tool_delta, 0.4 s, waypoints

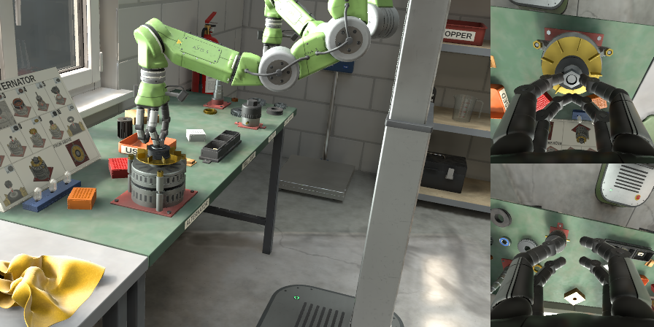R 118 372 1955, 0 100 0, -9 0 -100, 23, tips 18 -19 146, 18 20 147, -18 19 146, -18 -19 147. L -202 448 1304, 0 100 0, -24 0 -97, 18, tips 18 16 146, 18 -18 146, -18 -5 146, -18 5 146. Base. Camera 614, 3 36 93, 100 -8 0

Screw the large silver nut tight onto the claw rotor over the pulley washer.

R500499500500500501501t500500500i500500500m500499500r500500500 L507485499500500606485t500481491i500528487m500528482r500472482 B499500500
